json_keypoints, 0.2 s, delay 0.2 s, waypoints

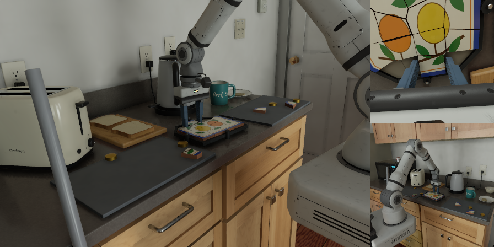R 589 97 31, 1 0 -100, 6 100 0, 48. Base. Camera -167 722 351, 75 -59 -32, -63 -78 -4
{"arm": {"points": [587.9, 97.0, 150.7, 586.5, 62.8, 30.7, 590.6, 131.1, 30.7]}, "base": [0.0, 0.0, 0.000]}

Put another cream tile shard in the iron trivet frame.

{"arm": {"points": [587.7, 96.3, 159.8, 586.3, 62.3, 39.8, 590.4, 130.6, 39.9]}, "base": [1.0, 0.0, 0.000]}
